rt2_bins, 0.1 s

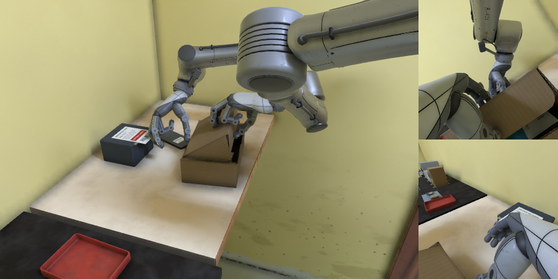R 752 -106 73, -39 43 -81, 83 55 -11, 59, tips 12 13 134, 25 89 135, 7 88 136, -11 43 71. L 596 -128 128, 47 7 -88, -87 -13 -47, 47, tips 14 -20 134, 26 -83 135, 7 -83 135, -11 -45 66. Base. Camera 378 637 544, 29 -82 -50, -94 -33 -1

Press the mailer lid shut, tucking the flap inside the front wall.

0 128 128 128 128 128 128 94 128 128 128 128 128 128 128 129 128 128 128 128 127 128 127 127 132 128 177 128 127 129 127 129 128 128 128 128 128 128 128 128 128 128
